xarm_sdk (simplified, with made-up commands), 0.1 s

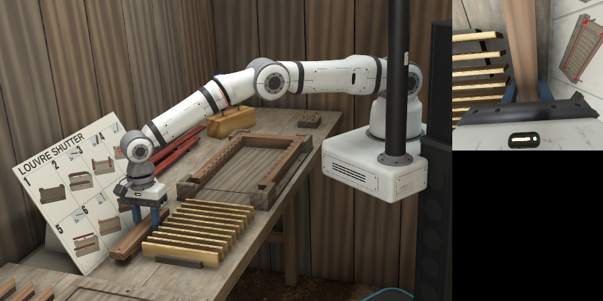R 219 734 28, 0 0 -100, 82 57 0, 39. Base. Camera -1087 1289 769, 79 -49 -36, -55 -83 -7
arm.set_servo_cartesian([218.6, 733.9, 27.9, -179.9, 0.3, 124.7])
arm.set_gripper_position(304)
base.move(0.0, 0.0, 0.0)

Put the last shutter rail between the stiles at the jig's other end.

arm.set_servo_cartesian([219.5, 730.0, 62.6, -180.1, -0.2, 126.7])
arm.set_gripper_position(227)
